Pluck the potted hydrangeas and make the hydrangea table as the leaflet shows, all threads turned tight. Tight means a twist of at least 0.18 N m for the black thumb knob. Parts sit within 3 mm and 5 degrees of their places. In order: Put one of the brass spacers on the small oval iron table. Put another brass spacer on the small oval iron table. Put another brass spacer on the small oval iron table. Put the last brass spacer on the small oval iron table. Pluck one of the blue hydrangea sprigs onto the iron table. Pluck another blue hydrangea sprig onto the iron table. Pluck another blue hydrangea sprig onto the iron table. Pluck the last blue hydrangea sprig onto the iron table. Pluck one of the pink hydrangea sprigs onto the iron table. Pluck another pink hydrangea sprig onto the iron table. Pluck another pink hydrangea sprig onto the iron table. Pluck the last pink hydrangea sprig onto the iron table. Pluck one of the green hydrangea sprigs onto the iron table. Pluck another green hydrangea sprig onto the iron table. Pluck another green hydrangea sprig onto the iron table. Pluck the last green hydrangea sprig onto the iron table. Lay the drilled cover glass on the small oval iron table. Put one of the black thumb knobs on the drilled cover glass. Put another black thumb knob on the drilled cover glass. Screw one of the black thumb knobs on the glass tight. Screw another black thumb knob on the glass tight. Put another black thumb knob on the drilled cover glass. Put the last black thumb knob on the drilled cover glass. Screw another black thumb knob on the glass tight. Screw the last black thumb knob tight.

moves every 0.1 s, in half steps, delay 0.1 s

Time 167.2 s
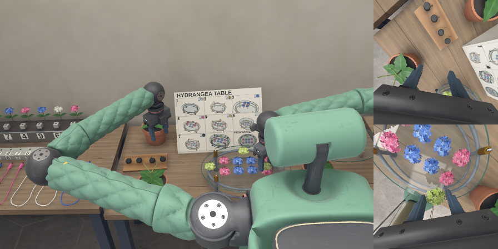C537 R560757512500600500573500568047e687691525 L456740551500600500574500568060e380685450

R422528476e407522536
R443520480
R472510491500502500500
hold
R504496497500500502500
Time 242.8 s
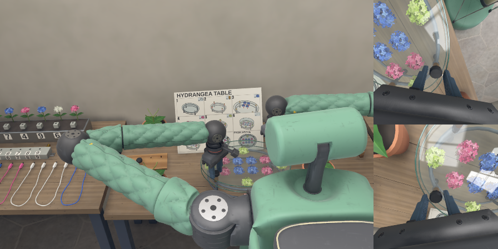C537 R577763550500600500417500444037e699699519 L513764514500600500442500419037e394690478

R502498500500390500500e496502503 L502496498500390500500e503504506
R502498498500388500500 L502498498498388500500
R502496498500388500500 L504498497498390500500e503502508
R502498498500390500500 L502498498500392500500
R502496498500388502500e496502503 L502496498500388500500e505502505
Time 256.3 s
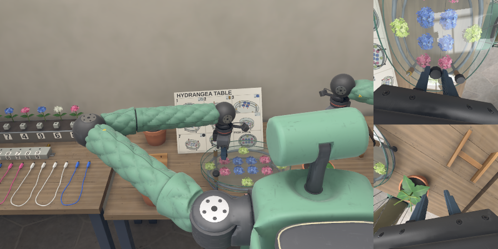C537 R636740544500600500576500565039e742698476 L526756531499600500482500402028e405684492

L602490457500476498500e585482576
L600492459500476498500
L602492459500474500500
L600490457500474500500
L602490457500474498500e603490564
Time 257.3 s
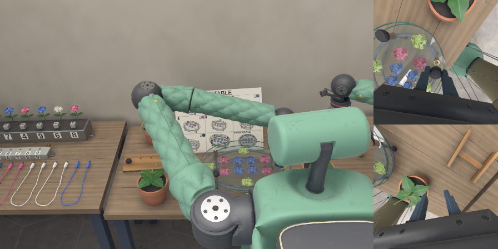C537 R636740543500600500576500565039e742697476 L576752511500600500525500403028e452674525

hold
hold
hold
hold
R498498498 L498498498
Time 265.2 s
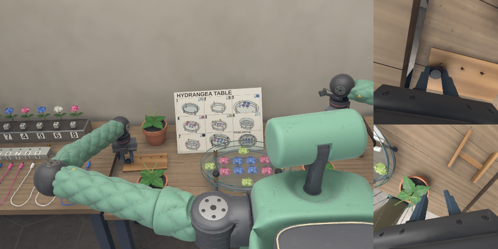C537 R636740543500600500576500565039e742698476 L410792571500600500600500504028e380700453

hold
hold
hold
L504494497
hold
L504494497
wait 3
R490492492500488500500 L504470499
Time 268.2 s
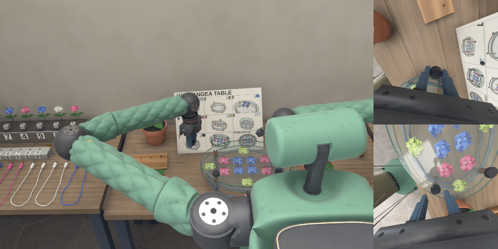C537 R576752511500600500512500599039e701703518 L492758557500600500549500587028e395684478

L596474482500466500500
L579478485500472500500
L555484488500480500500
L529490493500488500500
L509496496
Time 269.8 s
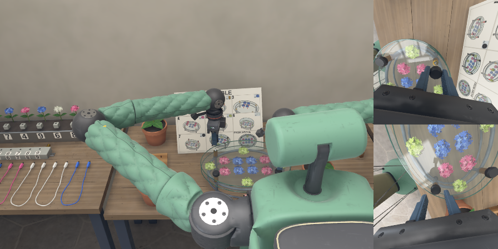C537 R576754511500600500513500599039e701704517 L515754553500600500522500598028e406679492

R502538498 L504530499e508512513
R502530498 L502522498e508508511
R504520497 L501514496e506512509
R502508498 L502506498e506512509
L502508498e506510509
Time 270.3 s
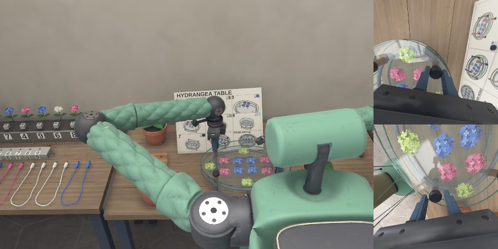C537 R576763511500600500513500599039e701709517 L515762553500600500522500598028e407682493

R502498498
hold
hold
R502498498500546500461 L502496498500544500500
R502498498500592500500 L502496498500586500500e505506507
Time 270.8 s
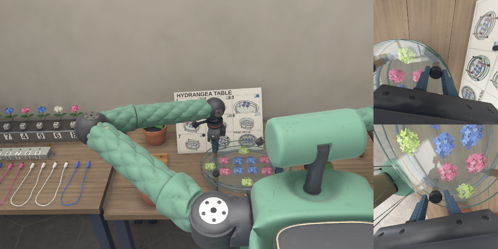C537 R576763511500600500513500599039e701710517 L515763553500600500522500598028e407682493

R502498498500606500500 L502496498500600500500
R502496498500608500500e502504500 L504496497500602500500
R502496500500608500500 L504496497500600500500e503510508
R502496500500610500500 L504496497500602500500e503506508
R502496500500608500500 L504496497500602500500
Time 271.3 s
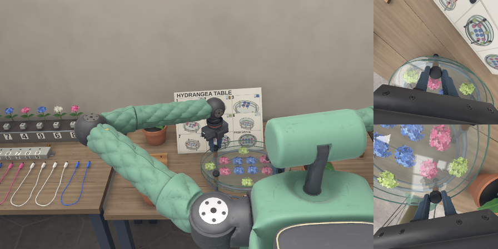C537 R576764511500600500588500547028e701711517 L515763553500600500590500544028e406684493

R502496500500608500500 L504496497500602500500e505506507
R502496500500608500500 L504496497500602500500
R504496499502610500500 L504496497500602500500e505508507
R504496499502610500500 L504496497500602500500
R504496499500608500500 L504496497500600500500e505506507
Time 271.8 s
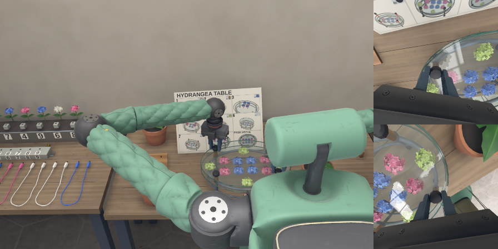C537 R575764511500600500585500447028e701714517 L515763553500600500586500450028e406685493

R504496499500610500500 L504496497500604500500
R504496499500608498500 L504496497500602500500e505508507
R504496499500610498500 L504496497500602500500
R504496499500608500500e500508500 L504496497500602500500e503506508
R504496497500612500500 L504496497500604500500
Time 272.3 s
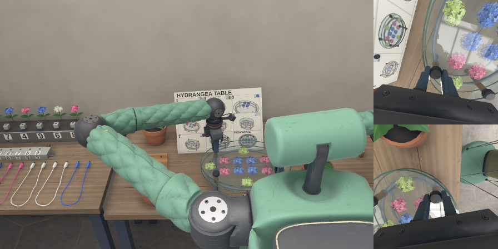C537 R575764511500600500499500400028e701717517 L515764553500600500509500400028e406686493

R504496497500610500500 L504496497500602500500e505504507
R504496497500608498500 L504496497500602500500
R504496497500608498500 L504496497500602500500e505506507
R504496497500612500500 L504496497500604500500
R504496497500610500500e500510498 L504496497500604500500e505508507
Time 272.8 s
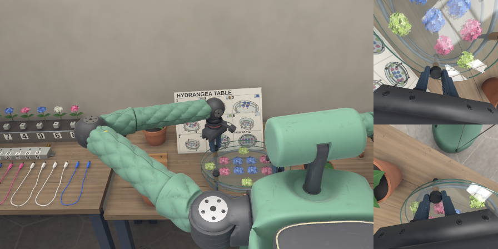C537 R575764511500600500413500450028e700719516 L515764553500600500422500437028e406686493

R504496497500606500500 L504496497500602500500
R504496497500610500500 L504496497500604500500e505506507
R504496497500612500500 L504496497500604500500
R504496497500610500500e498512498 L504496497500604500500e505506507
R502496498500608500500 L504494497500602500500
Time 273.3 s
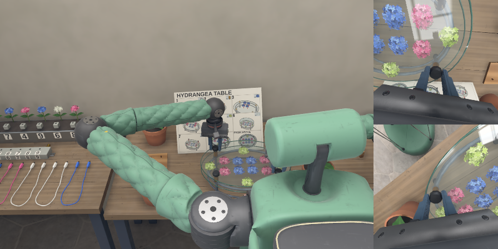C537 R576764511500600500413500550028e700723516 L515764553500600500405500530028e406687493

R502496498500596500510 L504494497500588500510
R502496498500516500509 L504494497500512500509e505502507
R502496498500434500500 L504494497500432500500
R502496498500396500500 L502496498500396500500e505502507
R502498498500388500500 L500500498500388500500
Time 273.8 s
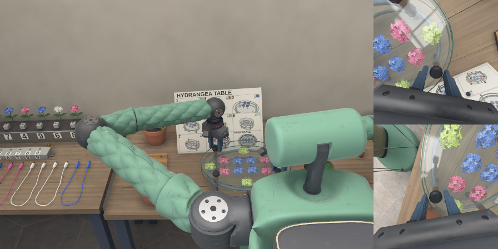C537 R576763511500600500436500577037e700724516 L515763553500600500419500558037e406687493

R502498498500390500500 L500498500500390500500e507498507
R502498498500388500500e504486501 L502496498500388500500
R502496498500392500500 L504494497500392500500
R502496498500392500500 L502496498500392500500
R502498498500390500500 L502498498500390502500e506504509
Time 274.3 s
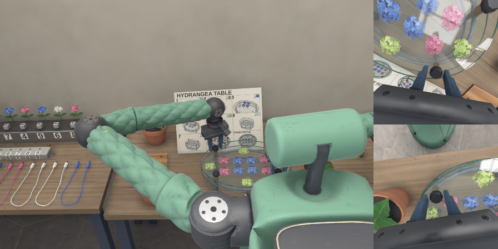C537 R576763511500600500402500482037e700720516 L515763553501600500409500458037e406686493

R500496500500390500500 L502498498500390502500e510496510
R502496498500390500500 L502498498500390500500
R502498498500390500500 L502498498500390500500e505504507
R502496498500390502500 L502494500500388500500
R502498498500390502500e504492499 L502496498500390500500e506500509
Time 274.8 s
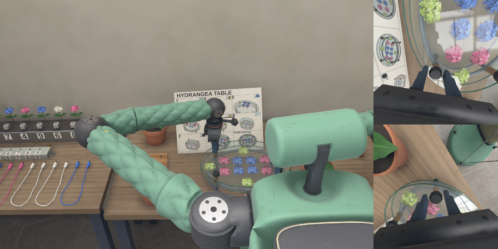C537 R576763511500600500465500406037e700717517 L515764553500600500491500400037e406686493

R502500498500390500500 L502498498500392500500e507494507
R502496498500390500500 L502496498500390500500
R502496498500388500500 L502496498500388500500
R502498500500390500500e502494500 L502498498500390500500e505500507
R502498498500390500500 L502496500500390500500
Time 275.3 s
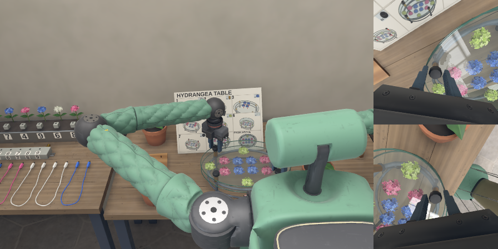C537 R576763511500600500564500423037e701715517 L515763553500600500582500442037e406685493

R502496498500390500500 L502494500500388500500e508498509
R502498498500390500500 L502498498500390500500
R502498498500390500500 L502498498500392500500e505502507
R502498498500390500500 L502498498500390500500
R502496500500390500500 L502496498500388500500e507496507
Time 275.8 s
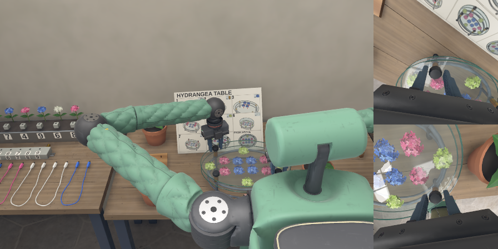C537 R576764511500600500599500517037e701712517 L515764553500600500591500541037e406684493

R502498498500390500500e500494500 L502498498500390500500
R502498498500390500500 L502496498500390500500
R502498498500388500500 L502494498500388500500
R502498498500404500463 L502498498500404502463e508502509
R502496498500484500500e500500500 L502496498500484502500
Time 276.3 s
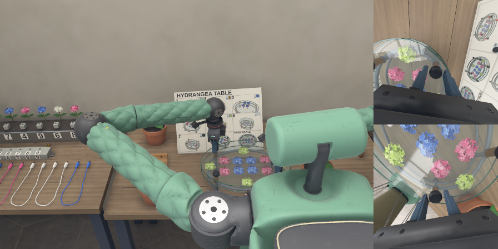C537 R576764511500600500534500594037e701710517 L515763553500600500508500600037e406683493

R502498498500566500500 L504496497500566500500
R502498498500602500500 L502496498500602500500e505508507
R502498498500610500500e500510498 L502496498500610500500
R502498500500612500500 L502496498500612500500
R502498500500610500500 L502496498500610500500
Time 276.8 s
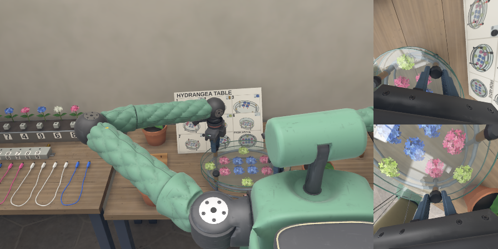C537 R576763511500600500574500567028e701711517 L515763553500600500554500584028e407682494

R502498500500612500500e500510500 L502496498500612500500e503514506
R502498500502610500500 L502496500500610500500
R502498500502612500500 L504496499500612500500e505508507
R504498499500612500500 L504496499500612500500
R504498499500612500500 L504496499500612500500e505504507
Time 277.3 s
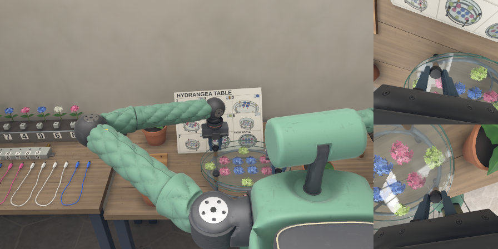C537 R576763511500600500596500471028e701713517 L515763553500600500600500496028e406684493

R504496499500612500500 L504496499500612500500
R504496499500610500500e498506500 L504496499500610500500e501510508
R504496499500610498500 L504496497500610500500e503506506
R504496499500608498500 L504496497500608500500
R504496499500610498500 L504496497500610500500e505508507
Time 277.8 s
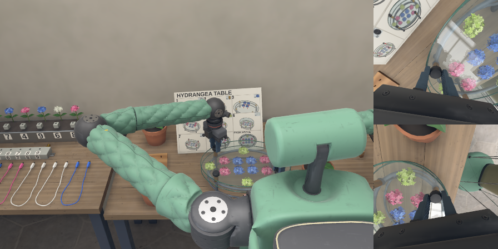C537 R575764511500600500522500402028e701716517 L515763553500600500546500411028e406685493

R504496497500612500500 L504496497500612500500
R504496497500612500500 L504496497500612500500e505506507
R504496497500610498500 L504496497500610500500
R504496497500608498500e498510500 L504496497500608500500e507506507
R504496497500612500500 L504496497500612500500
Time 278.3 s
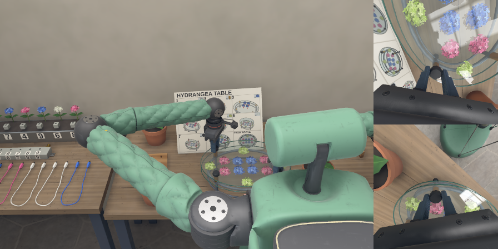C537 R575764511500600500427500432028e700719516 L515764553500600500447500415028e406686493

R504496497500610500500 L504496497500610500500e508508509
R504496497500610500500 L504496497500612500500
R504496497500602500500 L504496497500604500500e508506509
R504496497500564500500 L504496497500564500500
R504496497500524500500 L504496497500522500500
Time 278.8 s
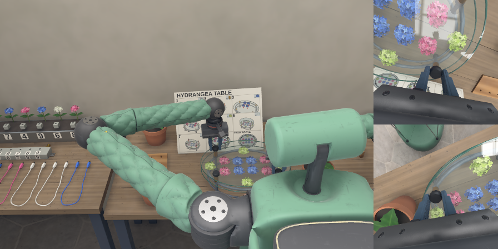C537 R576764511500600500404500527028e700722516 L515764553500600500400500502028e406687493

hold
hold
R504496497500544500500e500500500 L504496497500546500500
R504496497500592500500 L504496497500592500500
R502496498500608498500 L504496497500608500500e508504509
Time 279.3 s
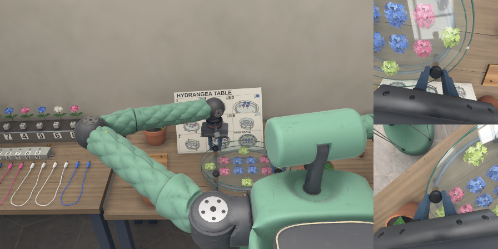C537 R576764511500600500413499550028e700722516 L515764553500600500403500525028e406687493

R502496498500594500510 L504496497500594500510
R502496498500516500509 L502496498500516500509
R502496498500434500500 L504496497500436500500e505502507
R502498498500396500500 L502496498500396500500
R502498498500388500500 L502496498500388502500
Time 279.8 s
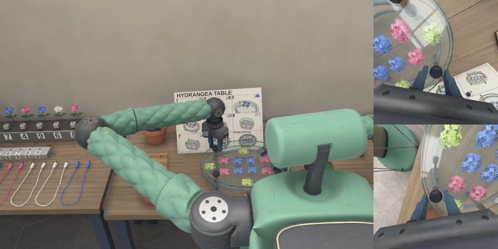C537 R576763511500600500436500577037e700723516 L515763553500600500419500558037e406687493

R500498498500392500500e500488502 L500498498500392502500e506500509
R502496498500392500500 L502498500500392500500
R502496498500390500500 L502496498500390500500e505502507
R502498498500388500500 L502498498500388500500e507498507
R502498498500388500500 L502496498500388500500
